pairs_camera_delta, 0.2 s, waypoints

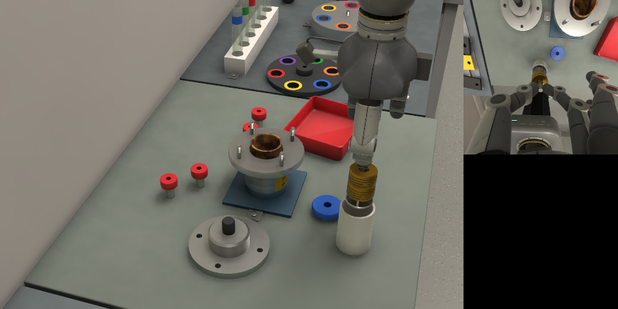R 186 -10 871, 2 80 61, 31 -58 75, 5, tips 0 -15 174, 30 95 177, 0 13 177, -30 107 171. Camera 711, -2 -79 -61

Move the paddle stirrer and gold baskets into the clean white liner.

position x=+0 y=+3 z=+3 grip=-5 thumb thumb_x=+0 thumb_y=+22 thumb_z=-11 index index_x=+0 index_y=+0 index_z=+0 middle middle_x=+0 middle_y=-36 middle_z=-21 ring ring_x=+0 ring_y=+0 ring_z=+0
